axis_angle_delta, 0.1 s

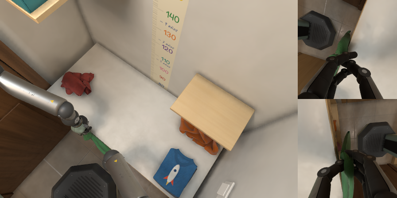R 421 -130 36, 0 1 -100, -100 0 0, 0, tips 0 -5 143, 23 1 143, 0 12 149, -23 0 144. L 457 132 103, 0 -1 -100, 96 30 -1, 0, tips 0 -9 140, 23 14 139, 0 -19 152, -23 13 139. Base. Camera 494 -283 1176, 28 21 -94, 61 -79 1

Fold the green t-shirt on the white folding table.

right position: 0.5 -0.2 -0.1; thumb: 0.0 0.9 -0.4; index: 0.0 0.0 0.0; middle: 0.0 -1.4 -0.5; ring: 0.0 0.0 0.1
left position: 1.8 -0.2 -1.4; rotation: 0.19 -0.21 0.96 1.6; thumb: 0.0 -1.6 -1.3; index: 0.0 0.0 0.0; middle: 0.0 3.6 -1.6; ring: 0.0 -0.1 0.0
base: 0.0 0.0 0.0
